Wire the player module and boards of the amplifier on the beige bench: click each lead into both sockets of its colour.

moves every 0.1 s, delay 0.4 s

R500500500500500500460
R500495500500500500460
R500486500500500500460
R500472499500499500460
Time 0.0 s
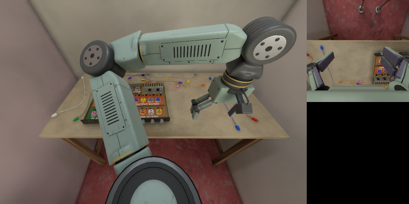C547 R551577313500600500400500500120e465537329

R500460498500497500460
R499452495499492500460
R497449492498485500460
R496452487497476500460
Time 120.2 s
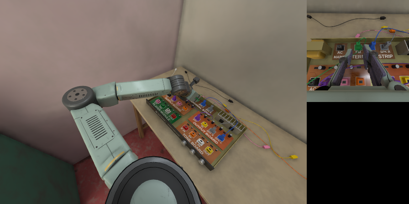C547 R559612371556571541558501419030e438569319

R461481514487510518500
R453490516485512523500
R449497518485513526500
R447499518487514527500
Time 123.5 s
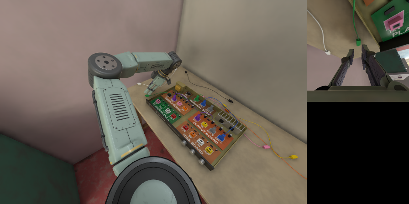C547 R491620391446584500500500400021e461546331

hold
R500501500500500500479
hold
hold
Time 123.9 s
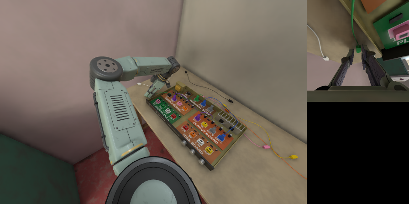C547 R491625391446584500500500400021e461549331

hold
hold
hold
hold
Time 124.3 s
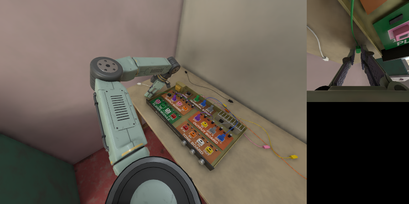C547 R491626391446584500500500400014e461549332

hold
hold
hold
R500491500
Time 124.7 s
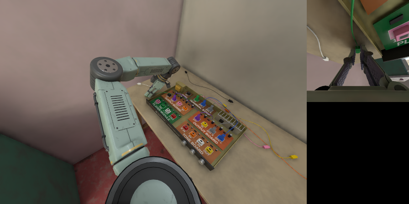C547 R491626391446584500500500400012e461549332

R500481500
R501467499501499498500
R502456497500498495500
R505449493500496488500
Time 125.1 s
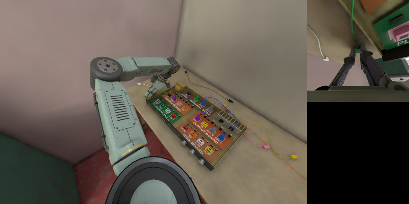C547 R491625391446584500500500400012e461549332

R508449488501494481500
R511456483503491471500e462493471
R514466478505489464500e450507465
R515483475507487459500
